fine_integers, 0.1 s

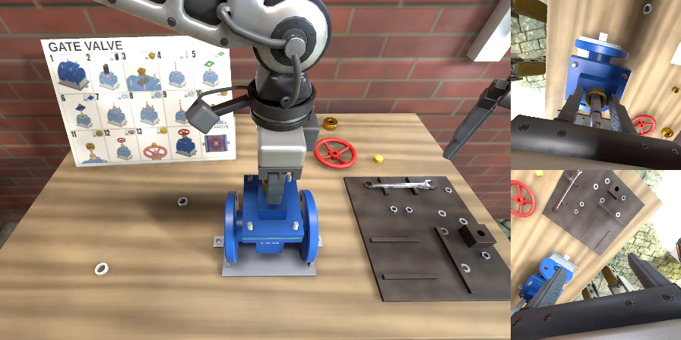R 303 -288 268, 0 0 -100, -62 -79 0, 101. L 343 -26 193, 0 0 -100, 100 0 0, 43. Base. Head 0 49. Camera 118 0 476, 66 0 -75, 0 -100 0
30292,-28757,26809,-29675,10287,-23,10116,34332,-2558,19340,-22143,-22252,-37,4269,0,0,0,1,8492

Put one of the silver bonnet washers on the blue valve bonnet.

31792,-30658,23909,-30705,6593,-21,10116,34132,-658,22240,-21850,-22539,-36,4269,2,1,0,-3,8491
